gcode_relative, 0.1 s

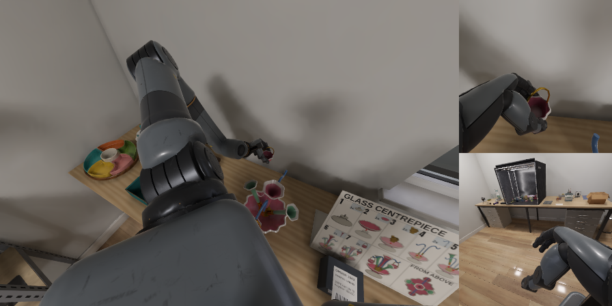R 178 -224 295, 41 -51 -75, -79 -62 -1, 68, tips 16 4 123, 27 89 125, 6 89 125, -13 40 66. L 448 441 238, 56 -38 -73, -56 -83 0, 44, tips 16 -14 124, 26 -75 125, 6 -75 124, -13 -42 57. Base. Head 65 48. Camera 83 72 799, 28 61 -74, 91 -42 0

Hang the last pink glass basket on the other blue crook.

T1 G91 G1 X0.0 Y0.0 Z0.0 A0.0 B0.0 C0.0 S68.8
T2 G91 G1 X3.8 Y-4.9 Z-2.1 A-0.1 B0.1 C-4.2 S29.5
